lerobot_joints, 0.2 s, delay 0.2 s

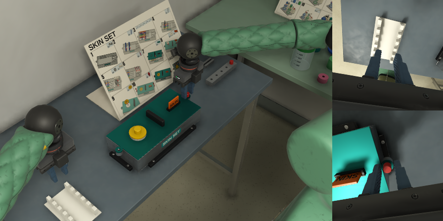R joints 90 48 -94 107 89 -86 48, 755 -212 84, 0 0 -100, 19 -98 0, 26. L joints 93 67 -89 121 -87 93 -114, 647 340 161, 0 0 -100, 19 -98 0, 26. Torso joints 643. Camera -65 519 1099, 56 -43 -71, -60 -80 1
{"right_j1.pos": 90.5, "right_j2.pos": 48.3, "right_j3.pos": -94.2, "right_j4.pos": 107.3, "right_j5.pos": 88.9, "right_j6.pos": -86.1, "right_j7.pos": 47.9, "right_grip.pos": 24, "left_j1.pos": 93.2, "left_j2.pos": 66.6, "left_j3.pos": -88.6, "left_j4.pos": 121.2, "left_j5.pos": -87.0, "left_j6.pos": 92.9, "left_j7.pos": -114.4, "left_grip.pos": 23, "t1.pos": 642.6}

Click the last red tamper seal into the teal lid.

{"right_j1.pos": 93.3, "right_j2.pos": 51.4, "right_j3.pos": -92.6, "right_j4.pos": 105.9, "right_j5.pos": 91.7, "right_j6.pos": -89.2, "right_j7.pos": 43.2, "right_grip.pos": 24, "left_j1.pos": 93.4, "left_j2.pos": 66.6, "left_j3.pos": -88.4, "left_j4.pos": 121.2, "left_j5.pos": -86.7, "left_j6.pos": 93.2, "left_j7.pos": -114.3, "left_grip.pos": 23, "t1.pos": 638.9}
